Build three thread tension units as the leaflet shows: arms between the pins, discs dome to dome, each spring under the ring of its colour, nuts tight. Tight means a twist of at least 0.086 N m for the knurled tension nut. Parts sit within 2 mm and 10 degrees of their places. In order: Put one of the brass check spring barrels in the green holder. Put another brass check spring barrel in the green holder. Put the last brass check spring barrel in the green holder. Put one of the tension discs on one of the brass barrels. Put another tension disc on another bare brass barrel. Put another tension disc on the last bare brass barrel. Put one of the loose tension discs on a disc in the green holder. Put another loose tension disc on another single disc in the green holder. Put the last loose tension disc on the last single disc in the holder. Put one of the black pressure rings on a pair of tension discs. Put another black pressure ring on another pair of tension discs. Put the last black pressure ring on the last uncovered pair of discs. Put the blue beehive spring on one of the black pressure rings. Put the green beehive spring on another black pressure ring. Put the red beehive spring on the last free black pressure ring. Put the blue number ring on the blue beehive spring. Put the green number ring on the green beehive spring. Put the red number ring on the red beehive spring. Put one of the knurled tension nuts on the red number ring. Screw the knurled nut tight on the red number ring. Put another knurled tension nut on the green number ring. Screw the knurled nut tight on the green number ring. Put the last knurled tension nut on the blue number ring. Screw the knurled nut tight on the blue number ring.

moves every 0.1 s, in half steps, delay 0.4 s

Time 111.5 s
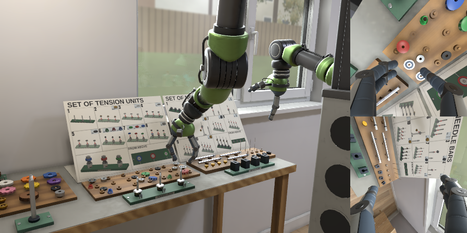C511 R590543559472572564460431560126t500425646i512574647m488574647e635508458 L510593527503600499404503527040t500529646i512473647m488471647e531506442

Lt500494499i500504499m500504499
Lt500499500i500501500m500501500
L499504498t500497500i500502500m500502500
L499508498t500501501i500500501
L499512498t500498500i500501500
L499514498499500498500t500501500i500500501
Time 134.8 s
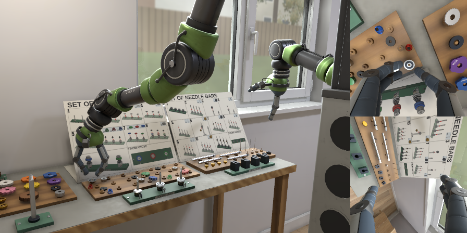C511 R590543559472572564460431560126t500425646i512574647m488574647e635508458 L433593491503600500400503499023t500521645i512480646m488480646e509504438

L500502500
L500506500
L500510500
L500512500
L500512500
L500514500
L500514500
L502514499
L501510498
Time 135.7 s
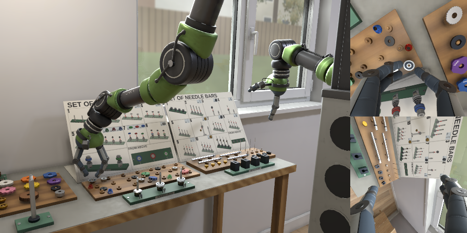C511 R590543559472572564460431560126t500425646i512574647m488574647e635508458 L433596491503600500400503499023t500521645i512480646m488480646e508503439

hold
hold
hold
Lt500499500i500501500m500501500
Lt500495500i500505500m500504500
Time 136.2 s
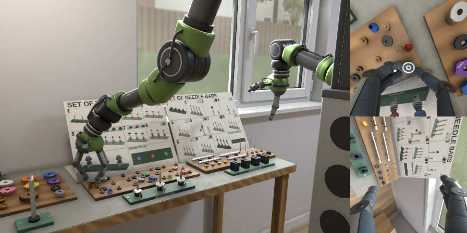C511 R590543559472572564460431560126t500425646i512574647m488574647e635508458 L433598491503600500400503499023t500521645i512480646m488480646e506502440

hold
Lt500495500i500505500m500504500
Lt500495500i500505500m500504500
Lt500495500i500505500m500504500
L502500499t500495500i500505500m500504500
Lt500495500i500505500m500504500
L502500499t500495500i500500499m500504500
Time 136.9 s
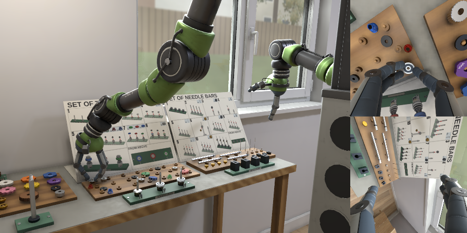C511 R590543559472572564460431560126t500425646i512574647m488574647e635508458 L433598491503600500400503499014t500516645i512485646m488484646e506502440

Lt500501500m500505500
Lt500500499m500506500
Lm500506499
L501498498i500499500m500504499
L501496498t500496499i500502500m500504498
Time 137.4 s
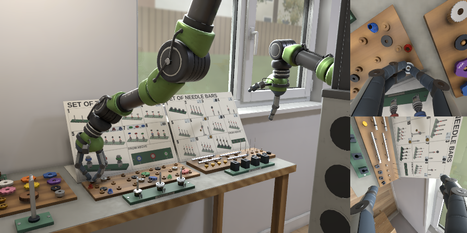C511 R590543559472572564460431560126t500425646i512574647m488574647e635508458 L433598491503600500400503499005t500510646i512488647m488488647e506502440

L499492498t500493498i500503499m500505497
L500482500
L501470498i500503499
L514458492
L530446483
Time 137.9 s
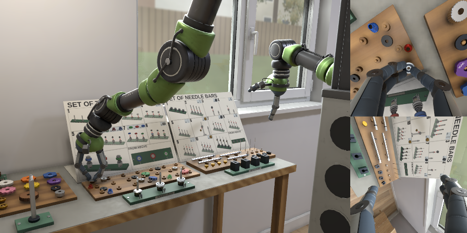C511 R590543559472572564460431560126t500425646i512574647m488574647e635508458 L433598491503600500400503499005t500511645i512488646m488489648e506502440

L557444468
L584446452
L605456440
L618466434
L621476431
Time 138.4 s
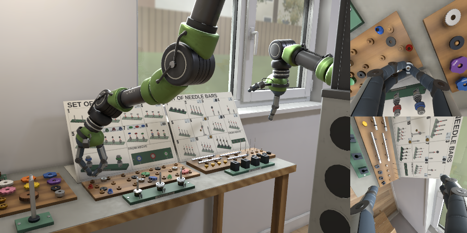C511 R590543559472572564460431560126t500425646i512574647m488574647e635508458 L435591490503600500400503499005t500511645i512487646m488489647e513506434

L623486430499500498500
L612492436
L596496444
L573500458
L552504470
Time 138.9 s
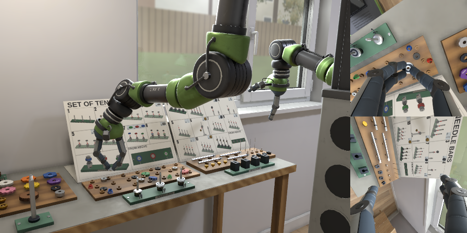C511 R590543559472572564460431560126t500425646i512574647m488574647e635508458 L458583477503600500400503499005t500510645i512487646m488489647e533510416

L532504482
hold
hold
hold
hold
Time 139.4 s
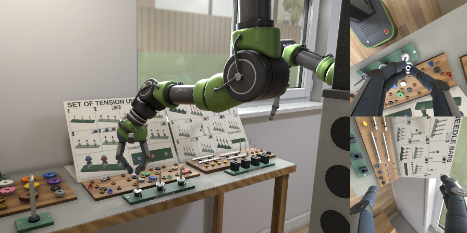C511 R590543559472572564460431560126t500425646i512574647m488574647e635508458 L473583468503600500400503499005t500510645i512487646m488489647e543508404

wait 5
L501500498
L501504498
L501506498500502500500
L501510498
L502512499497500505500
L504514499495500510500
L504514501493500512500
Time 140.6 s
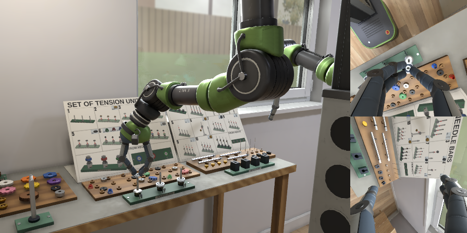C511 R590543559472572564460431560126t500425646i512574647m488574647e635508458 L474584468504600500400504499005t500510645i512487646m488489647e543508404

L502512499
L500510500496500499500
L498506501495500485500
L496504499502500479500
L496502495513500480500
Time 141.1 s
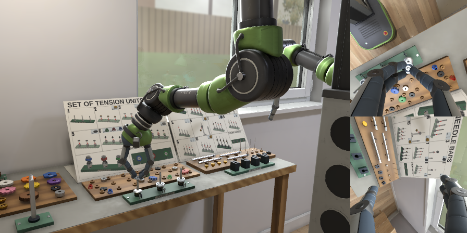C511 R590543559472572564460431560126t500425646i512574647m488574647e635508458 L474587468499600497400499499005t500511645i512487646m488489647e542508404

L500502494519500494500
L504502493518500511500
L507500496506500519500
L506500500491500519500
L505504503486500508500
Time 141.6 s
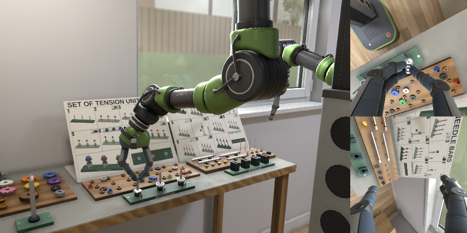C511 R590543559472572564460431560126t500425646i512574647m488574647e635508458 L473588468508600499400508500005t500510645i512487646m488489647e542509406

L501508502493500496500
L498512499499500490500
L499512498503500491500
L499512498
L501512498
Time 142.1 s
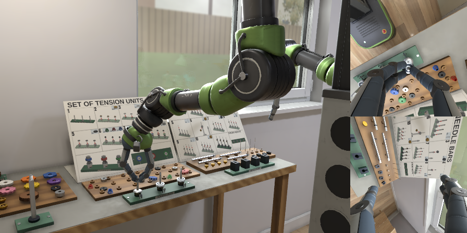C511 R590543559472572564460431560126t500425646i512574647m488574647e635508458 L474589468500600499400500500005t500511646i512488646m488489647e543508404

L502512499
L502514499
L502514499
L501514498
L501512498
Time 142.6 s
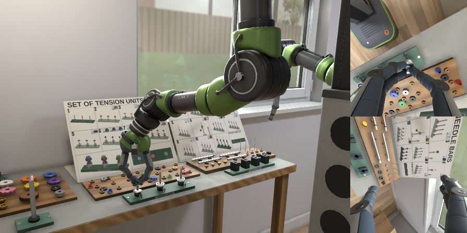C511 R590543559472572564460431560126t500425646i512574647m488574647e635508458 L473591468504600500400504500005t500511646i512488646m488489647e542509405

L501512498
L502510499
hold
hold
hold
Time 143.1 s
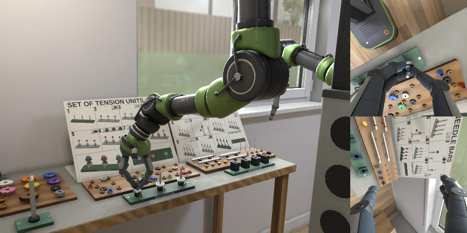C511 R590543559472572564460431560126t500425646i512574647m488574647e635508458 L473594468504600500400504500005t500511646i512488646m488489647e542509406

Lt500495498
Lt500499499i500500499m500502499
Lt500506500i500496500m500495500
Lt500510500i500493500m500491500
Lt500511500i500493501m500490500
Lt500509500m500494500
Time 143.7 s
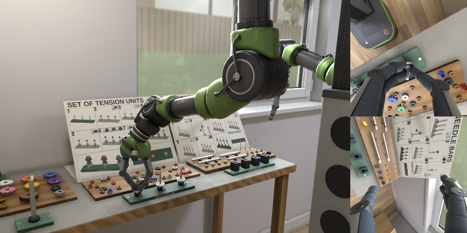C511 R590543559472572564460431560126t500425646i512574647m488574647e635508458 L474595468504600500400504500005t500511645i512488646m488489647e541509406

Lt500503500
hold
L499496498t500499500
L499486498
L499470498
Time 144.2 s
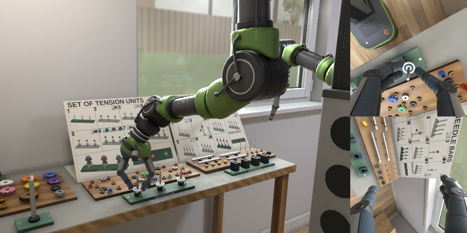C511 R590543559472572564460431560126t500425646i512574647m488574647e635508458 L474595468504600500400504500024t500522645i512481647m488480647e541509406

L498446499500498500500
L487430504501494502500
L450444515499478502500
L411470530499464504500
L381500541499456504500
L373520544499458504500
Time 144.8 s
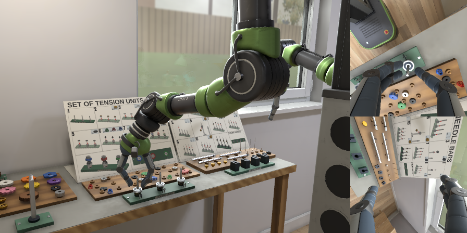C511 R590543559472572564460431560126t500425646i512574647m488574647e635508458 L473590468504600500400504499024t500521645i512480647m488480647e542509405

L388536537499462504500
L416544527499470502500
L448542515499480502500
L475534507
L492522502
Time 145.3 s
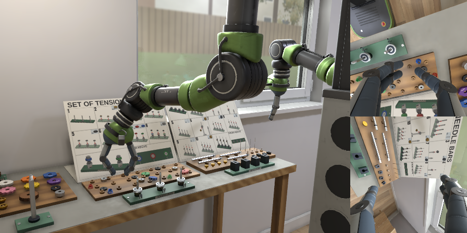C511 R590543559472572564460431560126t500425646i512574647m488574647e635508458 L455587475502600500403502476024t500521645i512480647m488480647e528509421

L498510501
hold
hold
hold
Li500501500m500501500
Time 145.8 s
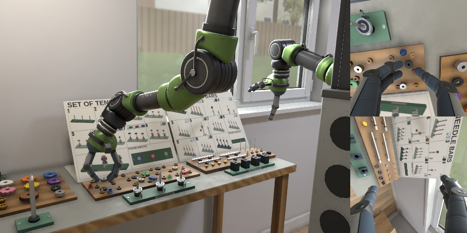C511 R590543559472572564460431560126t500425646i512574647m488574647e635508458 L446594478501600500406500465024t500521645i512480647m488480647e520508428

L503502497t500496500i500505500m500505500
L503506497
L503510497t500496500
L502514499t500497499i500503499m500503499
L502514499t500498500i500501500m500501500
L502514499
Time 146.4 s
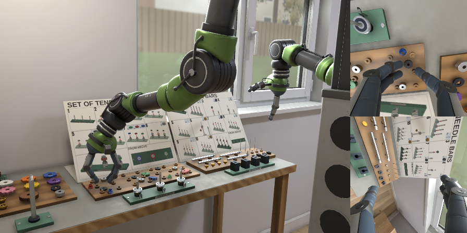C511 R590543559472572564460431560126t500425646i512574647m488574647e635508458 L445595478500600500406500465020t500520645i512483647m488482647e520508428

L502514499i500499500m500499500
L501512498
L499510498
hold
L500502500
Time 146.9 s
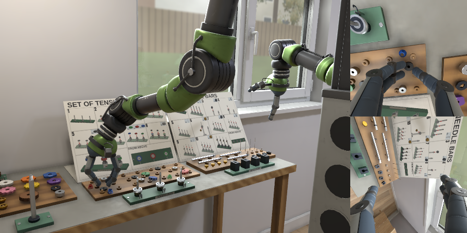C511 R590543559472572564460431560126t500425646i512574647m488574647e635508458 L446598478500600500406500465013t500516645i512486647m488485647e519508429

hold
hold
Lt500496500i500505500m500504500
hold
Lt500496500m500504500
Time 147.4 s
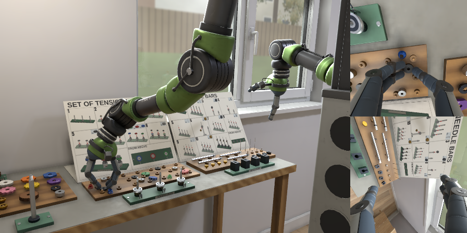C511 R590543559472572564460431560126t500425646i512574647m488574647e635508458 L446600478500600500406500465014t500516645i512485646m488485646e519507430

Lt500496500i500505500m500505500
Lt500496500i500505500m500505500
Lt500495500i500501500m500501500
L501500498t500495500i500500499m500499499
Lt500498499i500503499m500503499
Lt500496498i500506498m500506498
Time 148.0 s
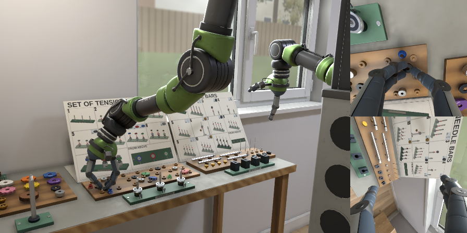C511 R590543559472572564460431560126t500425646i512574647m488574647e635508458 L446600478500600500406500465005t500511645i512490647m488489647e519507430

Lt500495497i500508498m500508498
L501498498
L501496498
L501490498
L502478499
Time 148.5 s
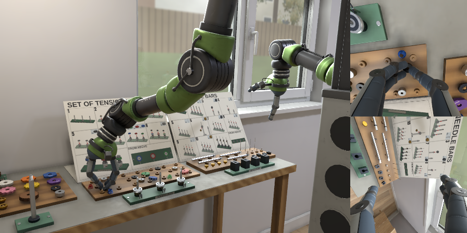C511 R590543559472572564460431560126t500425646i512574647m488574647e635508458 L446599478500600500406500465003t500510646i512491647m488489647e519507430

L506466498
L513450494
L530440489
L556436479
L583440471
L604452463
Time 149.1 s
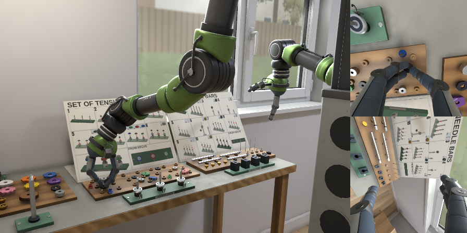C511 R590543559472572564460431560126t500425646i512574647m488574647e635508458 L446595477500600500406500465003t500510646i512491647m488490647e521508428

L610466461
L602480464
L585490469500500500500
L560498478
L540502486
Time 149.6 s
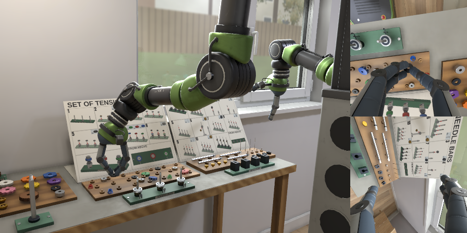C511 R590543559472572564460431560126t500425646i512574647m488574647e635508458 L459585473500600500406500465003t500510646i512491647m488490647e534510415

hold
L511502495
hold
hold
hold
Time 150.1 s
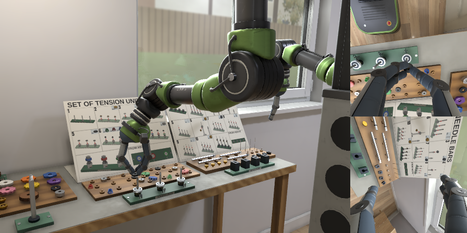C511 R590543559472572564460431560126t500425646i512574647m488574647e635508458 L473583468499600500406499465003t500510646i512491647m488490647e540509406

hold
L501502498
L501506498
L501510498
L502512499501500502500
L504514499496500507500
L504514501493500512500
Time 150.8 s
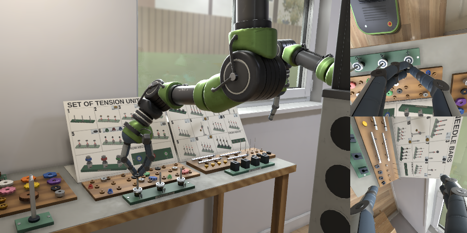C511 R590543559472572564460431560126t500425646i512574647m488574647e635508458 L474584468500600500406500465003t500510646i512491647m488490647e540509406

L504512501
L502510499497500503500
L498506501497500490500
L496504499499500482500
L495504497509500481500
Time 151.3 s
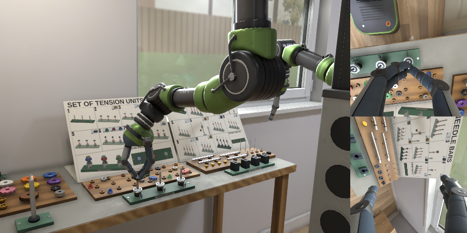C511 R590543559472572564460431560126t500425646i512574647m488574647e635508458 L474587468495600497406494465003t500511646i512492647m488490647e540509406

L498504494517500489500
L502504493520500503500
L505500496511500516500
L506500500496500520500
L505502503486500515500
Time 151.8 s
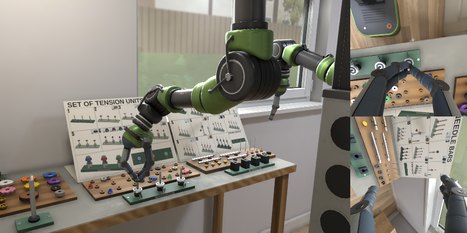C511 R590543559472572564460431560126t500425646i512574647m488574647e635508458 L474588468503600498406502465003t500511646i512492647m488490647e539509408

L501506502490500501500
L498510501497500490500
L498512499
L499514498
L502514499
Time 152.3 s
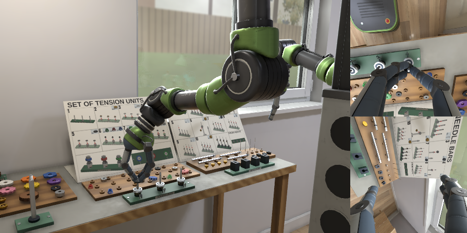C511 R590543559472572564460431560126t500425646i512574647m488574647e635508458 L474588468495600500406495465003t500511646i512492647m488490647e540509406

L502516499502500499500
L502516499
L502514499
L502514499
L502512499
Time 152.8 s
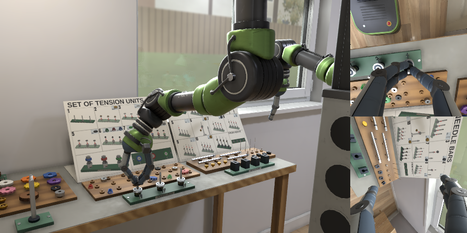C511 R590543559472572564460431560126t500425646i512574647m488574647e635508458 L474591468500600500406500465003t500511646i512492647m488490647e539509408

hold
hold
L502502499
hold
hold
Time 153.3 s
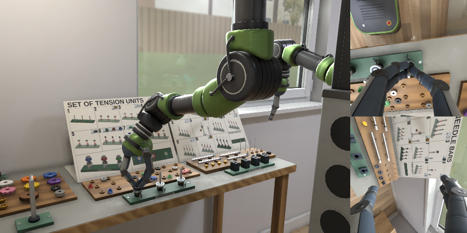C511 R590543559472572564460431560126t500425646i512574647m488574647e635508458 L474594468500600500406500465003t500511646i512492647m488490647e539509408

L502500499
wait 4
Lt500497498i500501498m500502498
Lt500504499i500494499m500495499
Lt500509500i500489500m500490500
Lt500510500i500488500m500489500
L499498498i500492500m500493500
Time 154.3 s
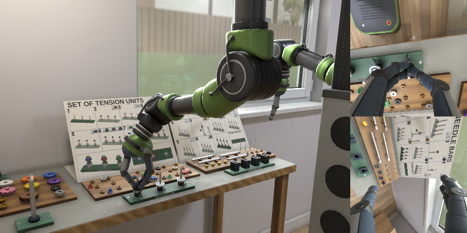C511 R590543559472572564460431560126t500425646i512574647m488574647e635508458 L474594468500600500406500465003t500511645i512492647m488490647e539509408

Lm500497500
Lt500501500i500499500
L501496498
L502490499
L502478499
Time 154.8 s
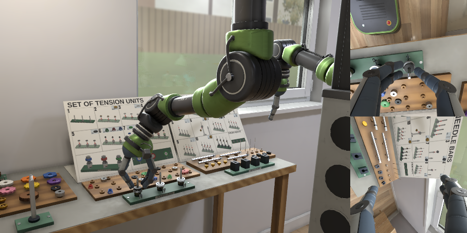C511 R590543559472572564460431560126t500425646i512574647m488574647e635508458 L474594468500600500406500465023t500521645i512480646m488481646e539509408

L500456500
L498440509
L493446540
L485466577
L480488608
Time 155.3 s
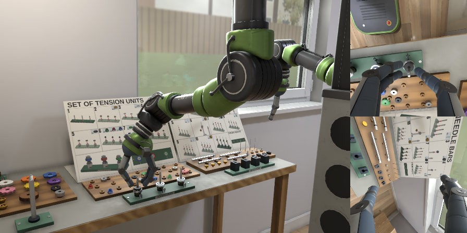C511 R590543559472572564460431560126t500425646i512574647m488574647e635508458 L474590468500600500406500465024t500521645i512480646m488480646e539509408

L476504622
L474518624
L477528619
L482536601
L487540577
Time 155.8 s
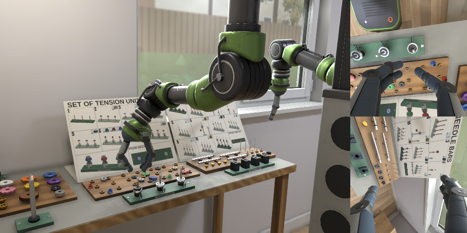C511 R590543559472572564460431560126t500425646i512574647m488574647e635508458 L471585482500600500406500465024t500521645i512480646m488480646e532510417

L493538548
L495532526
L499520511
hold
hold
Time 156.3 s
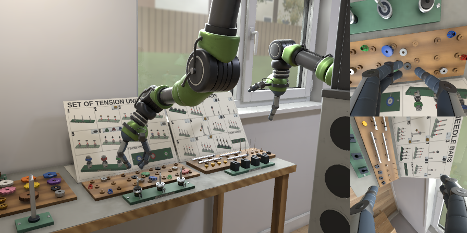C511 R590543559472572564460431560126t500425646i512574647m488574647e635508458 L467592502500600500406500465024t500521645i512480646m488480646e522507436

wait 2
L499502498t500496500i500504500m500505500
L501506498
L501510498t500496500i500504500m500504500
L501512498t500498499
L501514498t500501500i500499500
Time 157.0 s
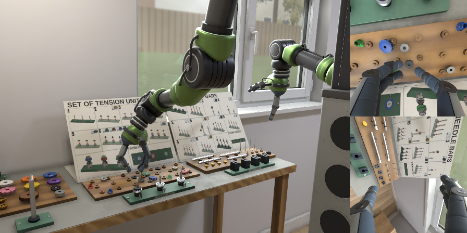C511 R590543559472572564460431560126t500425646i512574647m488574647e635508458 L467595503500600500406500465024t500521645i512480646m488480646e521506439

L501514498t500497499i500502499m500503499
L499514498t500501500i500500501m500501500
L499514498t500497499i500503499m500502499
L500510500t500495499i500504499m500504499
L502506499
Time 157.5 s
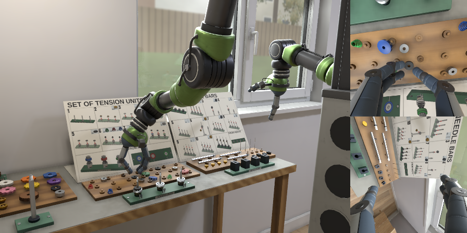C511 R590543559472572564460431560126t500425646i512574647m488574647e635508458 L467597503500600500406500465016t500517645i512484646m488485646e521506440

Li500503499
Lt500503501i500498501m500497501
Lt500504502
Lt500504502
Lt500500501i500501501m500501501
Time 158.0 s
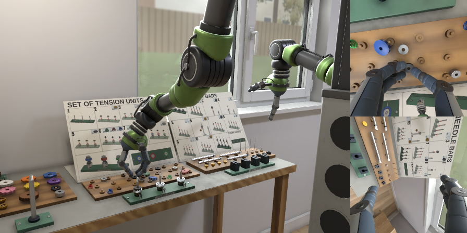C511 R590543559472572564460431560126t500425646i512574647m488574647e635508458 L467600503500600500406500465006t500512644i512488645m488489645e520505441

Lt500496500i500504500m500504500
Lt500495500i500504500
Lt500495500i500505500m500505500
Lt500495500i500502500m500502500
Lt500495500i500499500m500499500
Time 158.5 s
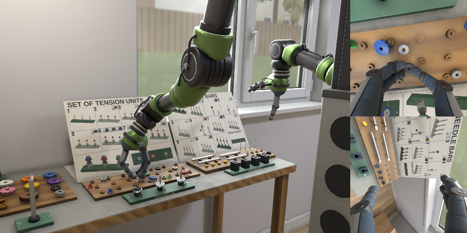C511 R590543559472572564460431560126t500425646i512574647m488574647e635508458 L467600503500600500406500465010t500514645i512487647m488487647e520505441

Lt500495500
Lt500498499i500504499m500504499
Lt500495497i500507498m500507498
hold
L501500498
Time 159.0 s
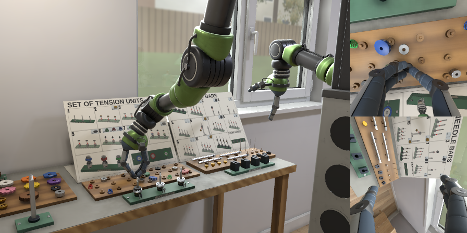C511 R590543559472572564460431560126t500425646i512574647m488574647e635508458 L467599503500600500406500465003t500508646i512488647m488489647e520505441

L499496498
L499492498
L499482498
L501470498
L509454489
L520440477
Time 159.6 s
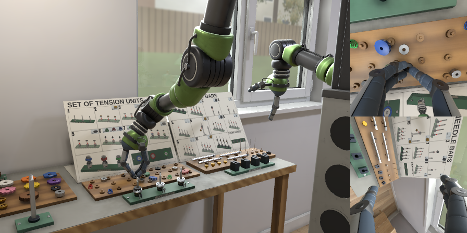C511 R590543559472572564460431560126t500425646i512574647m488574647e635508458 L467599503500600500406500465003t500509645i512489647m488490647e520505441

L541436457
L564438435
L581450415
L589462407
L586476410
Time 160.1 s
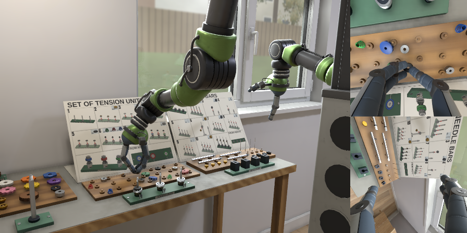C511 R590543559472572564460431560126t500425646i512574647m488574647e635508458 L469590501500600500406500465002t500509645i512489647m488490647e524507434

L575488422498500499500
L555496440
L538502458
L522504475
hold
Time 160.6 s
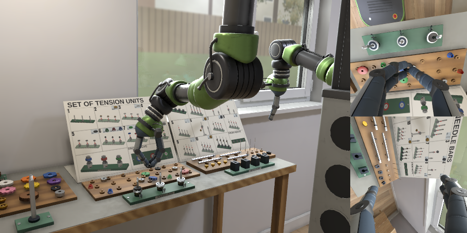C511 R590543559472572564460431560126t500425646i512574647m488574647e635508458 L485583484500600501406500465002t500509645i512489647m488490647e535510412

hold
hold
hold
hold
L501502498
